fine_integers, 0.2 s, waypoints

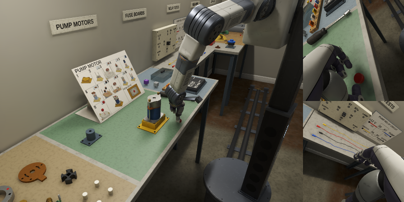R 305 -470 496, 0 0 -100, 100 0 0, 96, tips 15 -12 123, 21 106 124, 4 106 125, -13 107 122, -28 104 102. L 244 419 21, 0 0 -100, -48 88 0, 22, tips 17 -22 106, 16 -73 108, 6 -43 74, -10 -40 66, -21 -39 60. Camera -264 1165 608, 60 -64 -48, -73 -69 0
30495,-46979,49619,22211,22216,8,9600,1492,-1204,12306,2112,10565,12424,394,10633,12532,-1255,10669,12163,-2812,10437,10222,24382,41877,2063,-7706,30409,-11,2154,1656,-2159,10630,1648,-7282,10814,628,-4345,7416,-987,-4028,6562,-2147,-3916,5968

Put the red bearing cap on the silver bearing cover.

30504,-46949,49632,22211,22214,5,9600,1492,-1200,12307,2113,10562,12425,393,10631,12533,-1256,10666,12164,-2813,10435,10223,24450,41807,163,-7701,30406,-5,2185,1647,-2141,10629,1646,-7288,10810,627,-4346,7426,-990,-4030,6508,-2126,-3917,5971
